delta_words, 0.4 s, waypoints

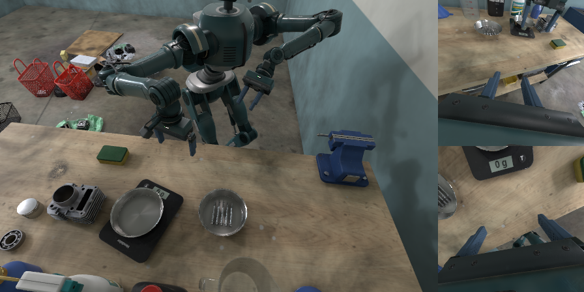R -118 532 424, 2 100 0, -90 1 43, 110. L 119 515 619, -49 55 -68, -81 -1 59, 45. Camera 664, 3 78 62, 100 -4 0

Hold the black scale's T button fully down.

done
